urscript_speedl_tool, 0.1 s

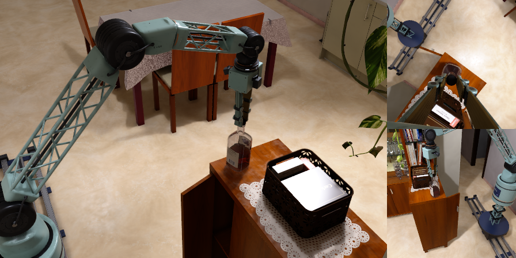R 193 1010 1308, 0 100 0, 57 -1 82, 34. Camera 2344, 0 63 77, 100 0 0

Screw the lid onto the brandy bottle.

speedl(in_tool([0.000, 0.001, 0.012, -0.04, 0.04, 1.57]), a=5)
rq_move(220)
